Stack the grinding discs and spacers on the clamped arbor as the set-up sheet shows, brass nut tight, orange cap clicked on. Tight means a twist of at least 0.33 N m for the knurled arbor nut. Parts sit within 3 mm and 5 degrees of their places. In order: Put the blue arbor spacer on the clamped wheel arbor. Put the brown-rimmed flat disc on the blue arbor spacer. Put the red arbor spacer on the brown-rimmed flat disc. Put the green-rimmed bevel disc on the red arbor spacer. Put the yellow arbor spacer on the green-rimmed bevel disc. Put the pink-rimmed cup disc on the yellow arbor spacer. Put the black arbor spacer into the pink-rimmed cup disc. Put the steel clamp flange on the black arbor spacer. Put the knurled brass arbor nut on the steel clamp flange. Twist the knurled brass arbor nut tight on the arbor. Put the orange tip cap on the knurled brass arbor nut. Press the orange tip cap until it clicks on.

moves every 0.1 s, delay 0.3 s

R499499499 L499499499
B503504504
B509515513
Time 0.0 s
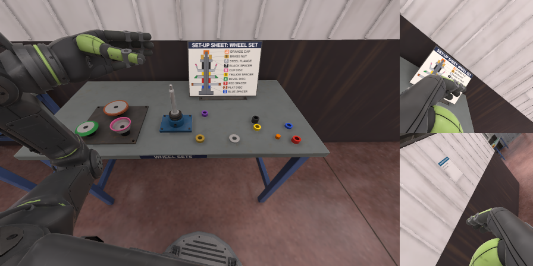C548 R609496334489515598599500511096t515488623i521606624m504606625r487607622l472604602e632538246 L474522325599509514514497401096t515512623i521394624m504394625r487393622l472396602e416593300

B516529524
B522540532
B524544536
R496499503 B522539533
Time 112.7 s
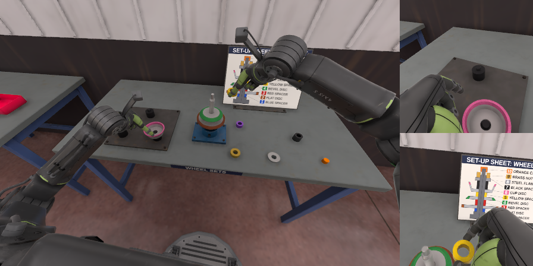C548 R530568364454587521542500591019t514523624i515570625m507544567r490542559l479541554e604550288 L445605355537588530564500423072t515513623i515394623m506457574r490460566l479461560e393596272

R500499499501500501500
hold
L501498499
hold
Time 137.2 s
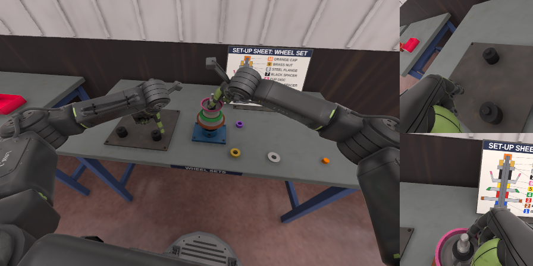C548 R515586368453586520540500592018t515524624i516570625m507545562r490543556l478542551e592557294 L453603354500600500579500439071t515512623i515396624m506456574r490460566l479461560e405562305

Rt500502500i500498500
Rt500499500i500501500
Rt500497500i500503500
Rt500496500i500503500
hold
Rm500499503r500499502l500499502
Rt500498500i500501500m500499506r500499504l501498503
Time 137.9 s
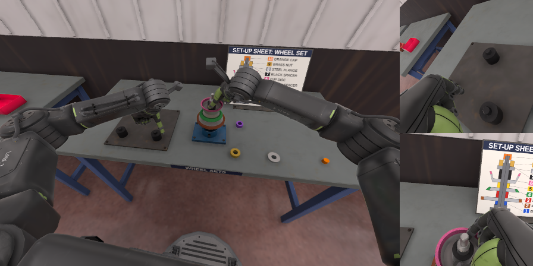C548 R515586368453586520540500592021t515523624i516572625m507545562r490543556l478542551e592557294 L453603354500600500579500439071t515512623i515396624m506456574r490460566l479461560e405562305

R501498499t500498500i500502500r500497505l501498506
R501492499t500498500m500500506r500499506l500500504
R502486499t500494500i499505500m500500506l500500503
R509483495t500488500i499511500r500501503l500500502
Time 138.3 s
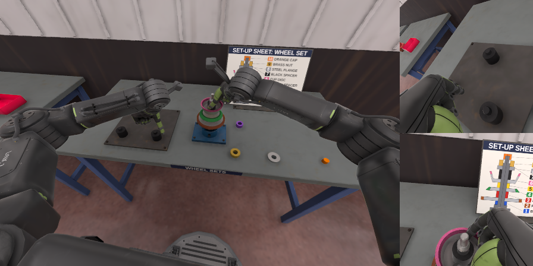C548 R515586368453586520540500592024t515520624i516574626m507544565r490542558l478541553e592557294 L453603354500600500579500439071t515512623i515396624m506456574r490460566l479461560e405562306

R519486490i500510500r500500502
R528494486m500500501r500500502
R533504483l501500501
R537513479
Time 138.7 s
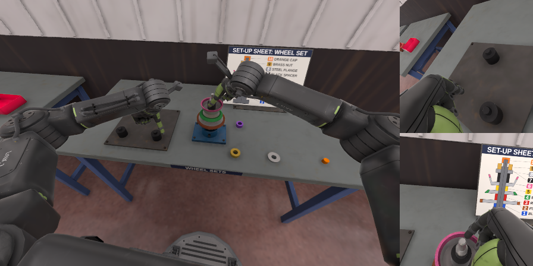C548 R517581367453586520540500592033t515513624i515580626m507544573r490540564l478540558e593555293 L453603354500600500579500439071t515512623i515396624m506456574r490460566l479461560e405562305

R539518476500501500500
R540522475499501499500l500499501
R539523476499501499500
R538523476499501499500
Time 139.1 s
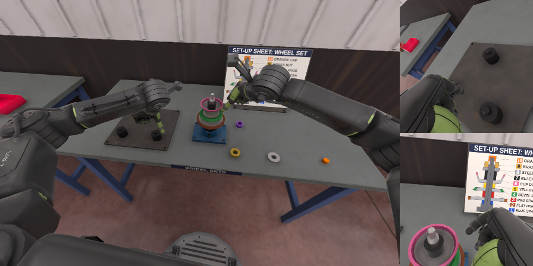C548 R530582361453586521540500592043t515507624i515586626m507544574r490540566l479540559e606556285 L453603354500600500579500439071t515512623i515396624m506456574r490460566l479461560e405562306

R538524475499502499500
R538525475
R538525476500501499500
R537525476500501499500
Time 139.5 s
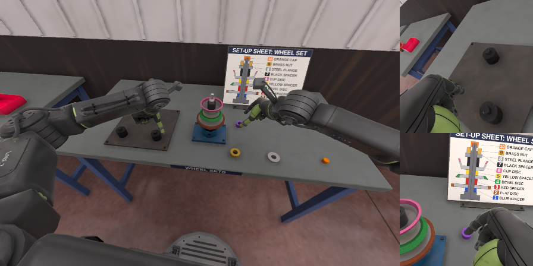C548 R547592350454586521542500591044t515506624i515586626m507544574r490540566l479539560e619560271 L453603354500600500579500439071t515512623i515396624m506456574r490460566l479461560e405562306

R537525476499502499500
R537525477
R536525477500501499500
R531524480
